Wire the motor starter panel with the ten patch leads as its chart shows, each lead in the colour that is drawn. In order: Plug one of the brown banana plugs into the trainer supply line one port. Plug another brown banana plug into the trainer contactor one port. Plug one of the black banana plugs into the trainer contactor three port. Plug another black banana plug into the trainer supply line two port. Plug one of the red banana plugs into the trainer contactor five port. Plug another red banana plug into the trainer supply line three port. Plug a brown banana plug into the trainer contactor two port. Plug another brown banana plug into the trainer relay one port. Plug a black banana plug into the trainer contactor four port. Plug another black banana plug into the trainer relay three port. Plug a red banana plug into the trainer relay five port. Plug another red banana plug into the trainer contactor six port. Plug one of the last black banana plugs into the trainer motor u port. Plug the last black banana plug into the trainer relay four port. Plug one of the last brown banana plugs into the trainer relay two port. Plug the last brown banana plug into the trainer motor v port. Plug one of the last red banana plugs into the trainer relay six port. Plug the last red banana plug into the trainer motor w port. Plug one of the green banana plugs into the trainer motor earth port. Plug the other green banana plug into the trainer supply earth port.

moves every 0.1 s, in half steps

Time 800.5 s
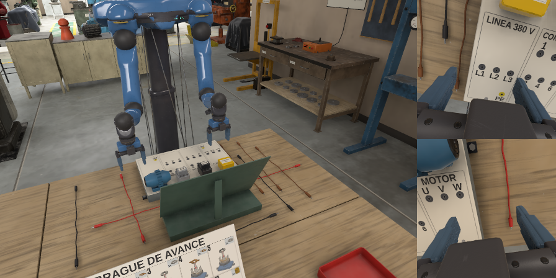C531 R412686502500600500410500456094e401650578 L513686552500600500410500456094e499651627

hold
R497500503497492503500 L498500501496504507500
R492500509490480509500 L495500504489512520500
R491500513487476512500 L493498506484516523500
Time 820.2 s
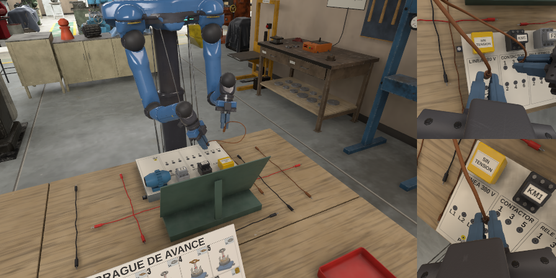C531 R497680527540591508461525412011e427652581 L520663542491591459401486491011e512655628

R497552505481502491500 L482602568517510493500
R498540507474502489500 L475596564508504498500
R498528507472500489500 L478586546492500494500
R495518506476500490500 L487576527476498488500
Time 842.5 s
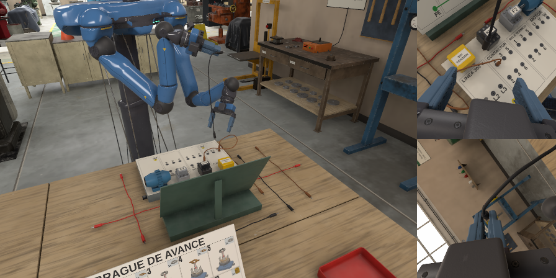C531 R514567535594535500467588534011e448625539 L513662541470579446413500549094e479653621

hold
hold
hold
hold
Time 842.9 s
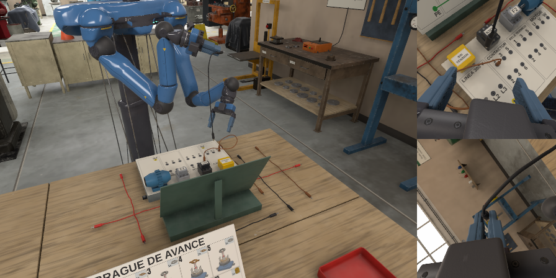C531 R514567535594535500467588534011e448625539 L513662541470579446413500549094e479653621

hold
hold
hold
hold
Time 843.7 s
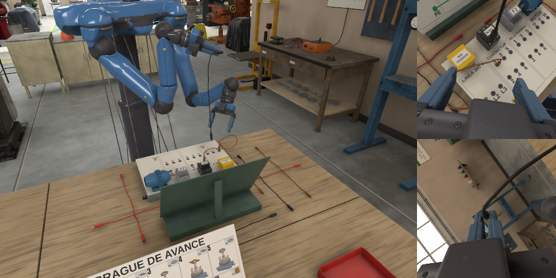C531 R514567535594535500467588534011e448625539 L513662541470579446413500549094e479653621

hold
hold
hold
hold
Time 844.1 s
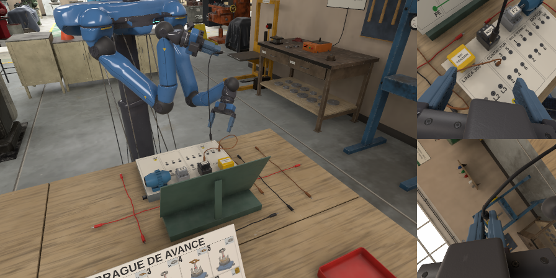C531 R514567535594535500467588534011e448625539 L513662541470579446413500549094e479653621

hold
hold
hold
hold
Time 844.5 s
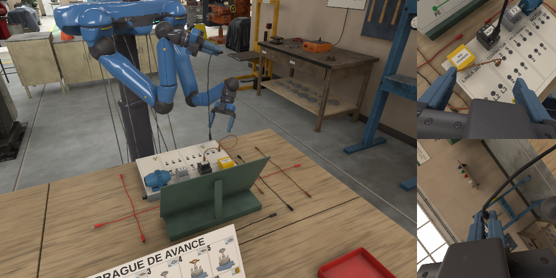C531 R514567535594535500467588534011e448625539 L513662541470579446413500549094e479653621

hold
hold
hold
hold
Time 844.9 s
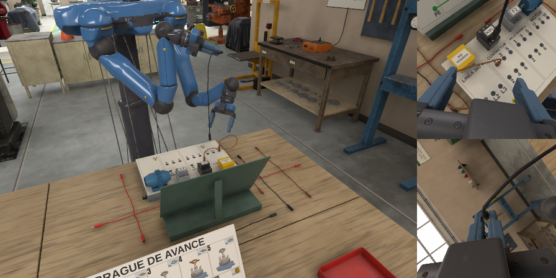C531 R514567535594535500467588534011e448625539 L513662541470579446413500549094e479653621

hold
hold
L490498488499500498460
L480498473499500498460
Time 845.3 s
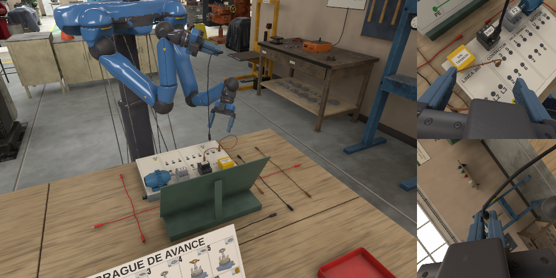C531 R514567535594535500466588534011e448625539 L512662540470579446413501549094e479653620

L468496455499500496460
L463496444498500494500
L465498445499500496460
L470498453498500499473
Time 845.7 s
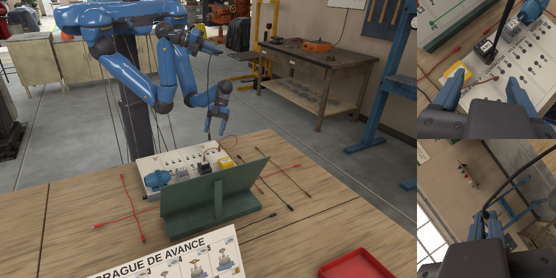C531 R514567535594535500467588534011e448625539 L505661529473579446413503549062e477652616

L479498464
L488498479
L493498492
L497500497
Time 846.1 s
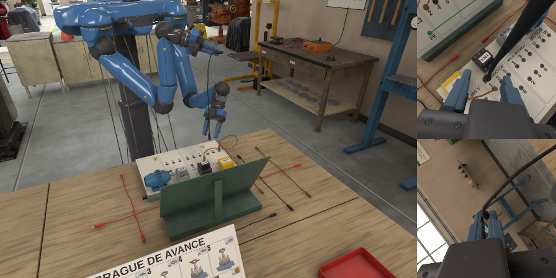C531 R514567535594535500467588534011e448625539 L501661523473579445413504549050e477652614

hold
hold
L499500498501498498460
L496500495501498498460
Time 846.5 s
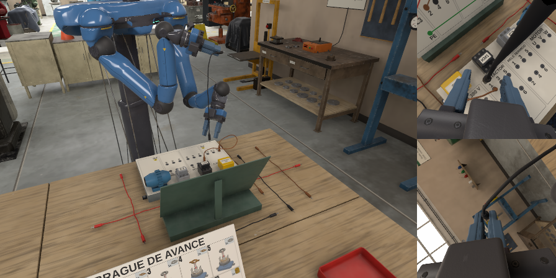C531 R514567535594535500467588534011e448625539 L501661523474579445413505548050e477652613

L496498495502500499460
hold
L500500500500500500464
hold
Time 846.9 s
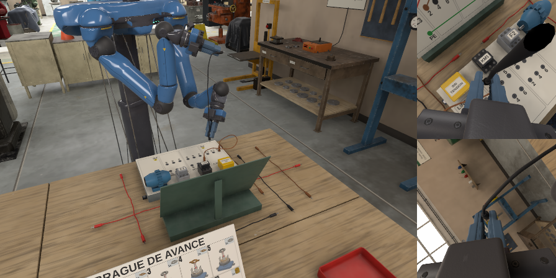C531 R514567535594535500467588534011e448625539 L501661522474580446413504548011e477651613

hold
R498504499497500503500
R494534487486498508500
R492566473473494514500
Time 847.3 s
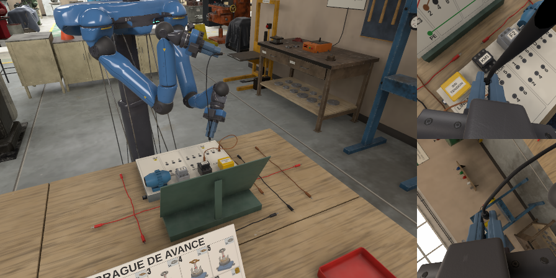C531 R514570534592538499464588529011e447626539 L501661522474580445412505548010e477651613

R485592463462490519500
R480606460455488525500
R474612460455484530500
R469614463455480532500
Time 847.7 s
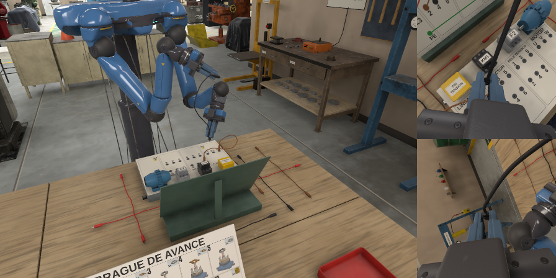C531 R509593525584553493446584496011e436637540 L501661522474580446412504548010e477651613

R466614468457476531500
R462614469459472533500
R459612472462470534500
R457614475466466533500 L501500502502498499500
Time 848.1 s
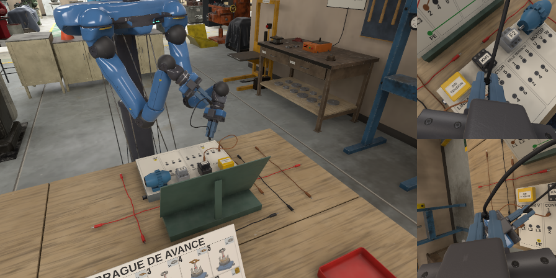C531 R501619518571570490433562460011e423646543 L501661522474580446412504548010e477651613

R457612481470460534500 L511502509509486502500
R460612484474456533500 L522504519516474506500
R468612491484452530500 L529508529523462508500
R474612497494450529500 L534514538527454507500
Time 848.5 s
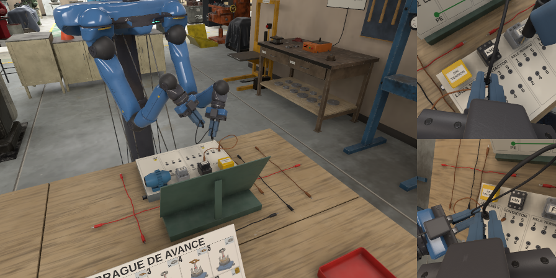C531 R493644515554584497440536428011e412651546 L505663526481585451405497531010e477651613

R482612509503454524500 L532522551527452507500
R486614523509462516500 L525536564527452507500
R486610537509478508500 L506558571521466507500
R486604546500494500500 L490574572511482503500
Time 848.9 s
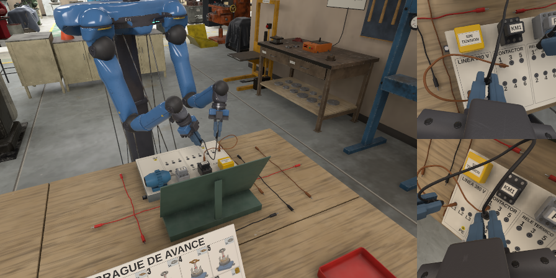C531 R489670519541590515458533415011e405654549 L510671539491593463401489497010e474654619

R486594539479502492500 L483582557493494498500
R486582529460504484500 L484580538477500492500
R489558518453502482500 L488558522469500486500
R491532511455500482500 L491534513468500484500
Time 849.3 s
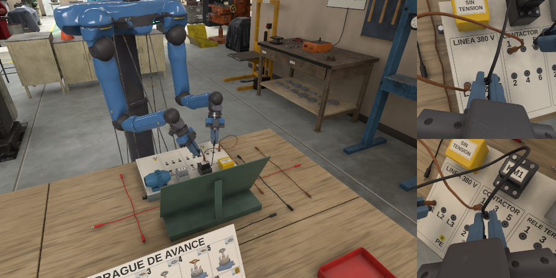C531 R486688526549587493459515410011e387657561 L507688549496587451400493495010e461658637

R493514506464498483500 L496516509473500487500
R497506505473496487500 L500506506478498490500
R499500502485496492500 L501502504488498493500
hold
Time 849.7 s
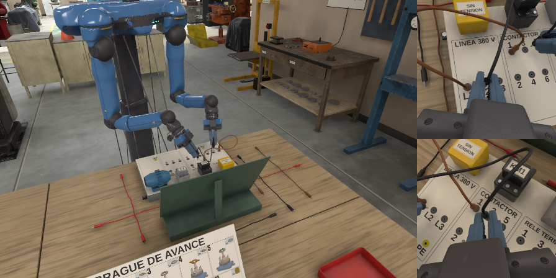C531 R485690527557579476462499407011e377657565 L507690550503579438400500495010e453657646

hold
hold
R502512499 L498510501498500501500
R504522501501502498500 L497520503
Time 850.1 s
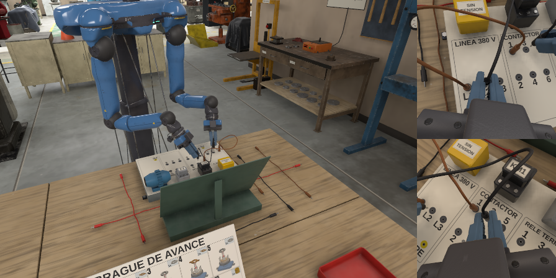C531 R486692527557579476462500407011e377657565 L507692550503578438400500495010e453657647

R502522501 L497520505
R500518500500500500500 L499514502
R500514500 L500514500
R500514500 L500514500
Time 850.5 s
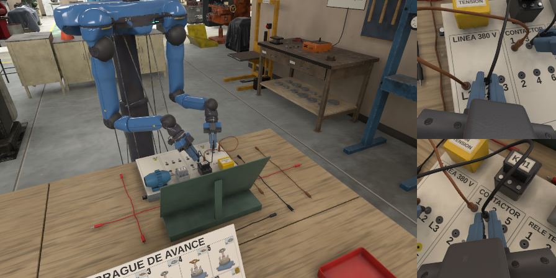C531 R486696527558578476462500408011e376657565 L506696551503578437400500495010e452657647

R500512500 L500510500
R500512500 L500510500
hold
hold
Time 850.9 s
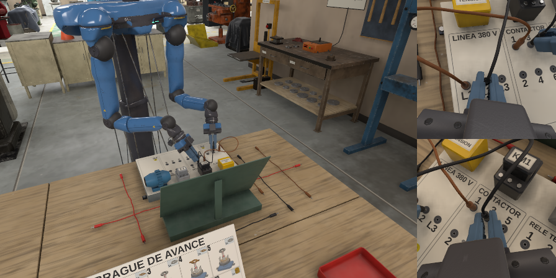C531 R486697527558578476462500408011e376657565 L506696551504578437400501495010e452657648

R500514500 L499514498
R500522500 L499522498
R500524500 L499522498
R500528500 L499526498
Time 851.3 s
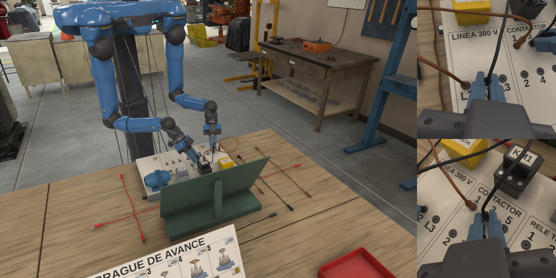C531 R486699527559577475462500408011e376657566 L506698551505577436400501494010e452657648

L499526498
hold
R500512500 L499512498
R500508500 L499508498
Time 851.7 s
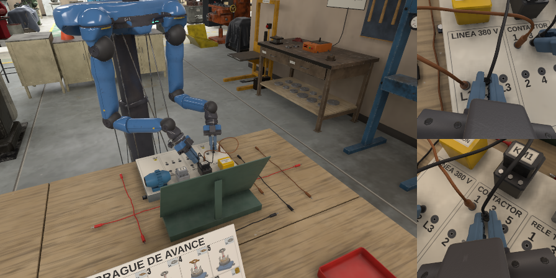C531 R486699527559577476462500408011e375657566 L506699551504577437400501494010e452657648

R500506500 L500506500
hold
hold
R500500500500500500500 L500500500500500500500
hold
